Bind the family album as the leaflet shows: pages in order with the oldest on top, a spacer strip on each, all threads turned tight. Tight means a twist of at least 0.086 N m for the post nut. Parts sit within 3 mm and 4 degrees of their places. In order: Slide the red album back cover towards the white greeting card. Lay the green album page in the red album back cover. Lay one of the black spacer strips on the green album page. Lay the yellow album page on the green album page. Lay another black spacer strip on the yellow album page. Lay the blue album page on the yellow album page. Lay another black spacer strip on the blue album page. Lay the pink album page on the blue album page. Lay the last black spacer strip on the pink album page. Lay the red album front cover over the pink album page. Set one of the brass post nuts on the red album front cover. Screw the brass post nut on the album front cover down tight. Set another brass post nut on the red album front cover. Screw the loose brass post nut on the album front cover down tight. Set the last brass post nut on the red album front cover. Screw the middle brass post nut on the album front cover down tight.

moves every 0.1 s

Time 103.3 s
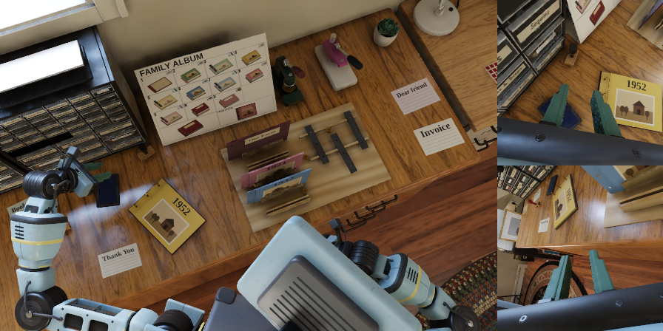C571 R531821296418553522555560558026e637813242 L394810351543579544572500430032e370791253

R516496499504497499500
hold
hold
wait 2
B500500501
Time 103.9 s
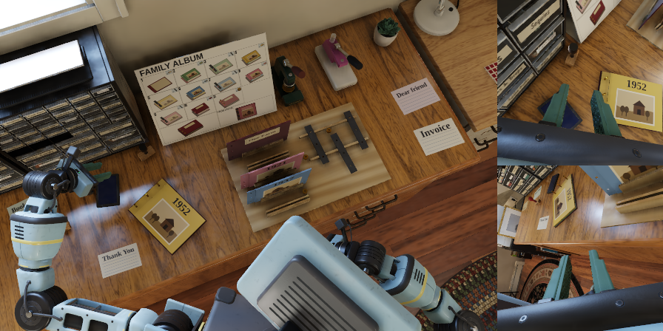C571 R534820296418553522554559560026e639812239 L394810351543579544572500430032e370791253

B500499508
B501498520
B502497535
B503497549
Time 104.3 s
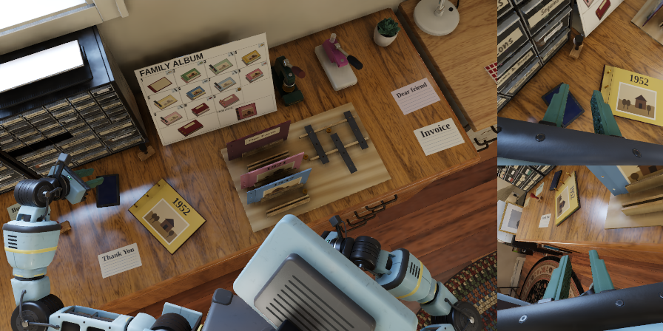C571 R529820297417553518551559563026e637812246 L386810345540579546576500435032e368791245

R500500500 B503496560
B504495567
B504495572
B504495574
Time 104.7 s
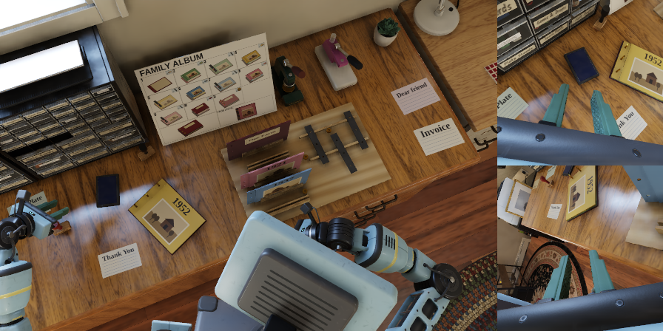C571 R512820301415553501538559572026e627812272 L362810319531579553587500451032e363791219

B504495572
B504495567
B504496559
B503497549
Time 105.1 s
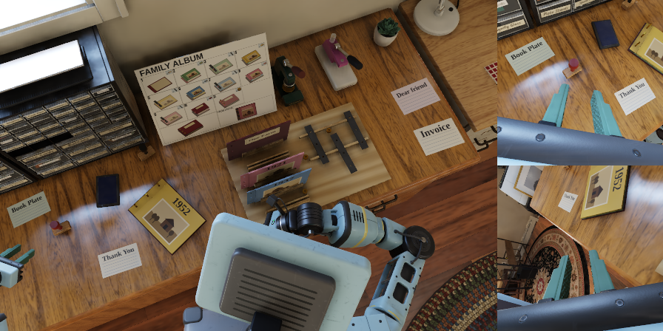C571 R495820301416553486524559577026e612812296 L344810293520579558594500467032e364791191

B502498536
B501498521
hold
hold
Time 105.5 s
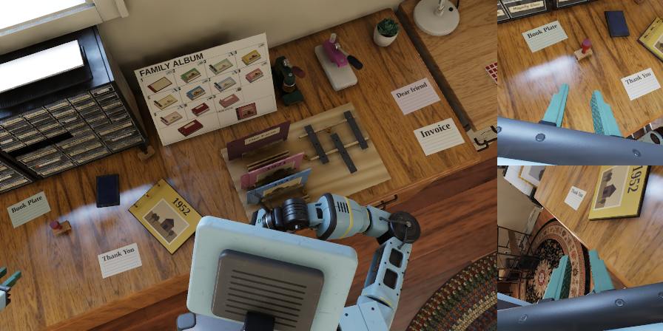C571 R486820300418553478517559579026e605812304 L337810277515579560597500476032e366791181

hold
hold
hold
hold
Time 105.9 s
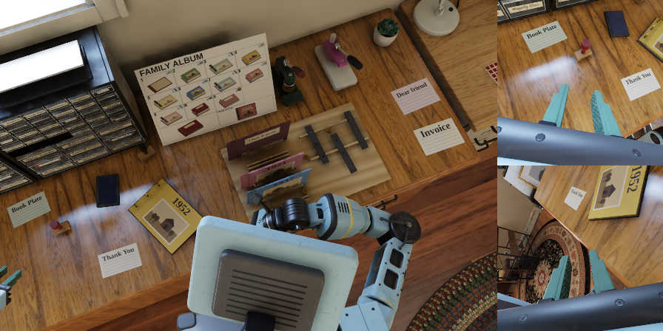C571 R487820300418553478517559579026e606812304 L338810278515579560597500476032e366791181

R512498508502498501500
R524496517504497502500
R535494525506495503500
R541494529507494503500
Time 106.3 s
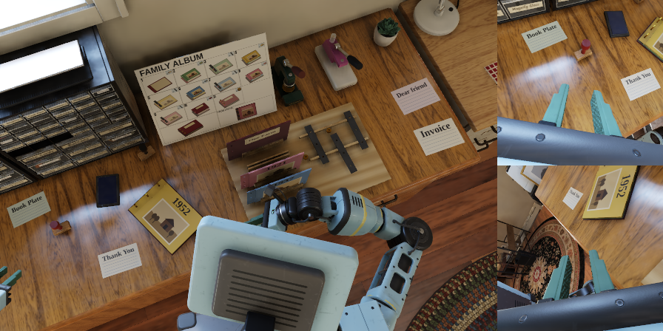C571 R498819308418552477511553584026e613811300 L338810278515579560597500476032e366791181

R543493531508494504500
R543493531508493504500
R543494531508493503500
R544494532508494503500
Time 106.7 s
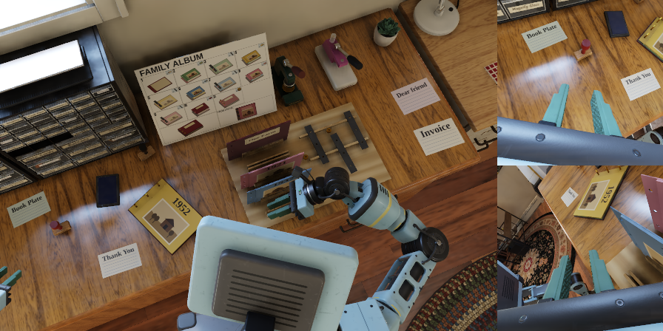C571 R517816322417551476500543590026e622810293 L338810278515579560597500476032e366791181

R543494531508494503500
R543493531508493504500
R543494531508493504500e506493497
R543495531508494503500
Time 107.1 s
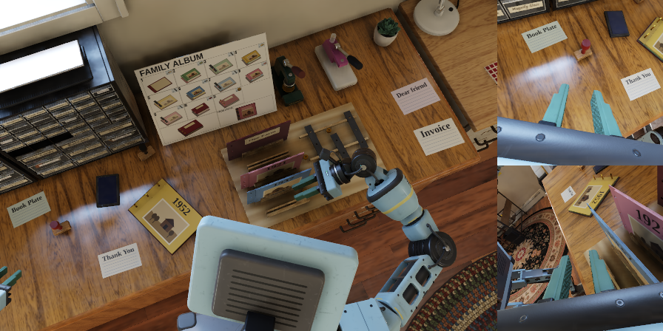C571 R533813333417549474490534594026e626808290 L338810278515579560597500476032e366791181

R543495532509493503500
R542497533509492504500
R539502534510492504500
R532509533512491505500
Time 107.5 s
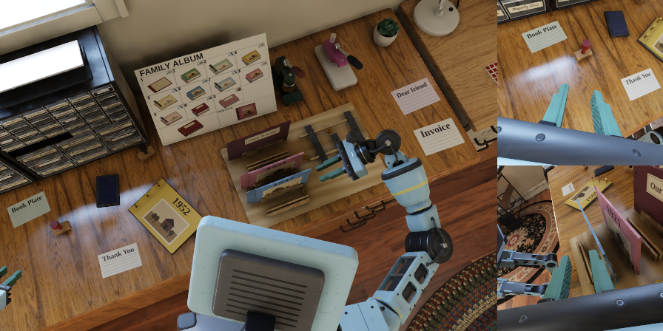C571 R554812349417547471476517596026e624806293 L338810278515579560597500476032e366791181

R515523528513490505500
R496534521513490505500
R487536511509493503500
R488529502504497501500
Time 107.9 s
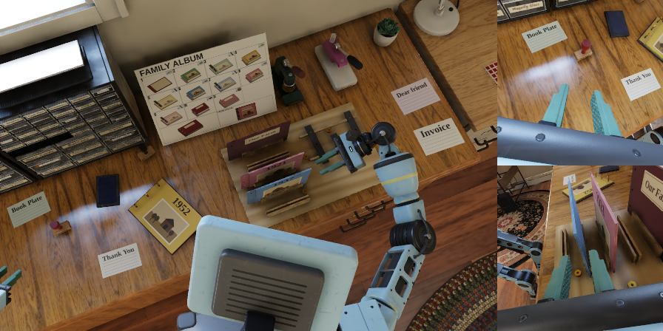C571 R553825356417546468464501593026e615810299 L337810278515579560597500476032e366791181

R493516499
hold
hold
hold
R492508497
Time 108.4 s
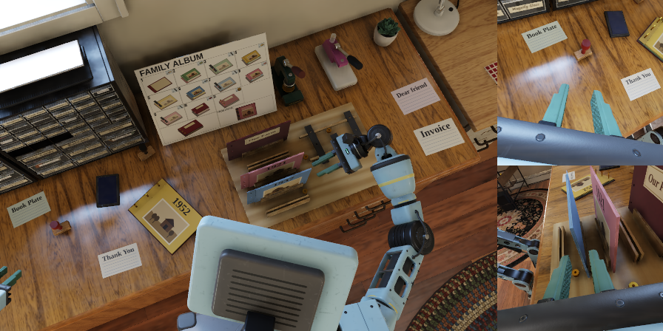C571 R552828356418547468464500593026e614812299 L338810278515579560597500476032e366791181

R484515493501499500491
R479518491
R478515491
R478513491
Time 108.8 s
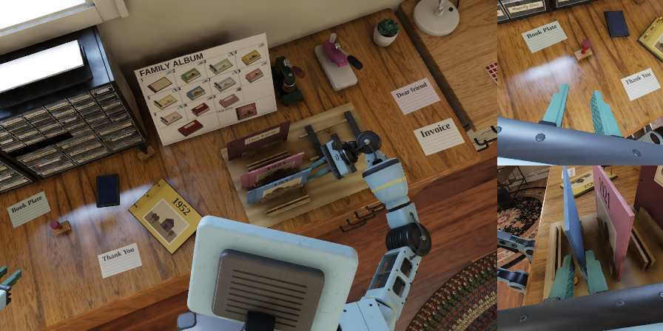C571 R544834353418547468463500593017e613816297 L338810278515579560597500476032e366791181

R481510493
R489506496
hold
hold
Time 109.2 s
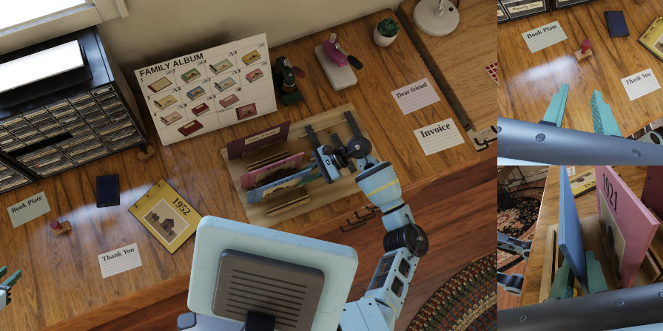C571 R539837351418547468463500593017e613818297 L338810278515579560597500476032e366791181

R501500500500500499483
hold
R500500500500500500500
hold
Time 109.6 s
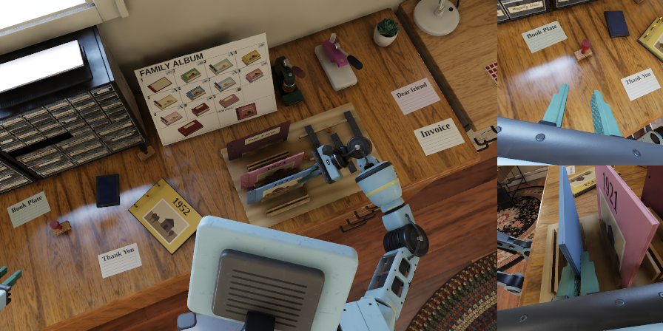C571 R539837351418548468463500593004e613818297 L338810278515579560597500476032e366791181

hold
hold
R502491501
R504481502
R508472503
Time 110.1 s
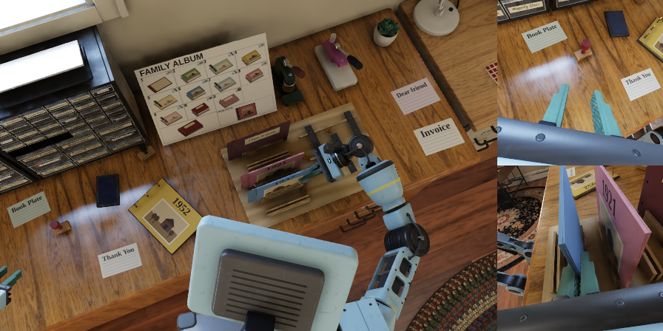C571 R540833351418548468463500593004e613817297 L338810278515579560597500476032e366791181

R511470504
R511473505
R509481504
R505490502
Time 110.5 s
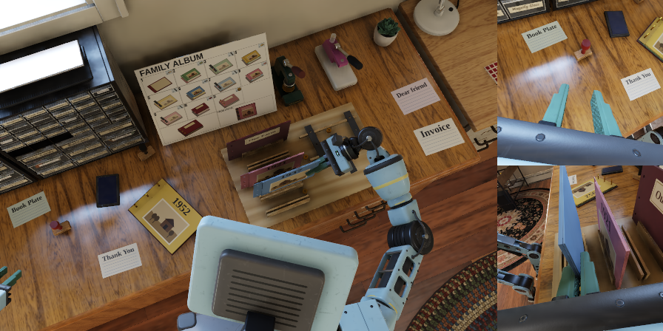C571 R544823353418548468463500593004e614812299 L338810278515579560597500476032e366791181

R502496501
hold
hold
hold
B500498500
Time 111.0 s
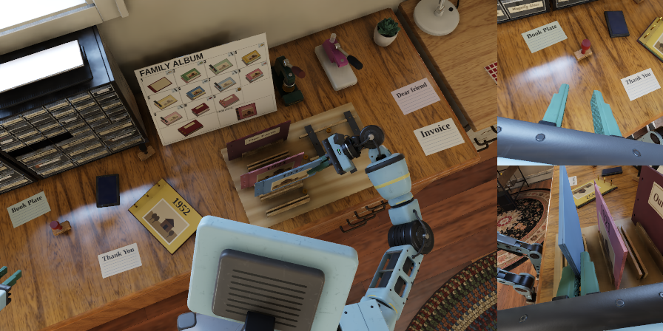C571 R545822353418548468463500593004e614811299 L338810278515579560597500476032e366791181

B500495500
B499492500
B499489500
B499485500
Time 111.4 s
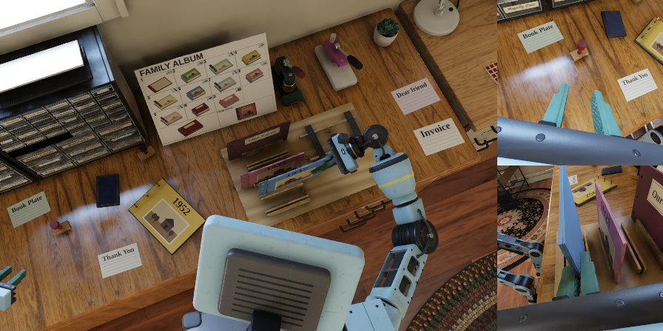C571 R548822353418548468463500593004e617812299 L341810278515579560597500476032e369791181

B499482500
B498479500
B498476500
B498473501
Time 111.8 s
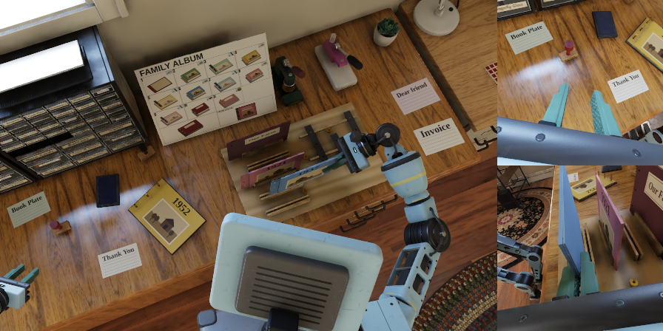C571 R556822354418548468463500593004e626812301 L349810279515579560597500476032e378791183

B498471501
B498468500
B497466500
B497465500
